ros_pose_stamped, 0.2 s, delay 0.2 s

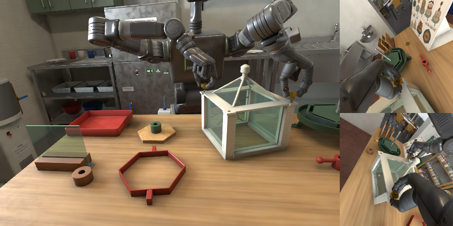R 438 -37 198, 0 0 -100, 54 84 0, 19, tips 16 29 124, 24 63 126, 6 63 125, -10 43 56, -22 42 51. L 612 193 197, 0 0 -100, 3 -100 0, 19, tips 14 -30 124, 24 -63 125, 6 -63 125, -10 -43 56, -22 -42 51. Base. Camera 1163 -196 399, -92 3 -39, 6 100 -7
right_pose: {position: {x: 0.4381, y: -0.0369, z: 0.1976}, orientation: {x: 0.279, y: 0.960, z: 0.002, w: 0.001}}
right_gripper: {position: 0.0192}
right_thumb: {thumb_x: 0.0159, thumb_y: 0.0287, thumb_z: 0.1243}
right_index: {index_x: 0.0242, index_y: 0.0630, index_z: 0.1258}
right_middle: {middle_x: 0.0060, middle_y: 0.0628, middle_z: 0.1251}
right_ring: {ring_x: -0.0100, ring_y: 0.0428, ring_z: 0.0555}
right_little: {little_x: -0.0221, little_y: 0.0416, little_z: 0.0505}
left_pose: {position: {x: 0.6118, y: 0.1931, z: 0.1972}, orientation: {x: 1.000, y: 0.014, z: -0.001, w: 0.001}}
left_gripper: {position: 0.0187}
left_thumb: {thumb_x: 0.0140, thumb_y: -0.0297, thumb_z: 0.1239}
left_index: {index_x: 0.0238, index_y: -0.0633, index_z: 0.1254}
left_middle: {middle_x: 0.0057, middle_y: -0.0635, middle_z: 0.1251}
left_ring: {ring_x: -0.0103, ring_y: -0.0427, ring_z: 0.0557}
left_little: {little_x: -0.0221, little_y: -0.0418, little_z: 0.0510}
base: {forward: 0.0000, left: 0.0000, turn_left: 0.000}

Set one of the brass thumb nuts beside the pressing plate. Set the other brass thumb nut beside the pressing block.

right_pose: {position: {x: 0.4385, y: -0.0393, z: 0.2093}, orientation: {x: 0.291, y: 0.957, z: 0.002, w: 0.000}}
right_gripper: {position: 0.0042}
right_thumb: {thumb_x: 0.0174, thumb_y: 0.0407, thumb_z: 0.1212}
right_index: {index_x: 0.0227, index_y: 0.0551, index_z: 0.1236}
right_middle: {middle_x: 0.0060, middle_y: 0.0579, middle_z: 0.1239}
right_ring: {ring_x: -0.0102, ring_y: 0.0426, ring_z: 0.0557}
right_little: {little_x: -0.0218, little_y: 0.0416, little_z: 0.0504}
left_pose: {position: {x: 0.6006, y: 0.2007, z: 0.2128}, orientation: {x: 0.999, y: -0.037, z: -0.002, w: 0.000}}
left_gripper: {position: 0.0037}
left_thumb: {thumb_x: 0.0151, thumb_y: -0.0455, thumb_z: 0.1190}
left_index: {index_x: 0.0225, index_y: -0.0541, index_z: 0.1227}
left_middle: {middle_x: 0.0062, middle_y: -0.0564, middle_z: 0.1220}
left_ring: {ring_x: -0.0104, ring_y: -0.0430, ring_z: 0.0553}
left_little: {little_x: -0.0218, little_y: -0.0419, little_z: 0.0512}
base: {forward: -0.0001, left: 0.0000, turn_left: 0.000}
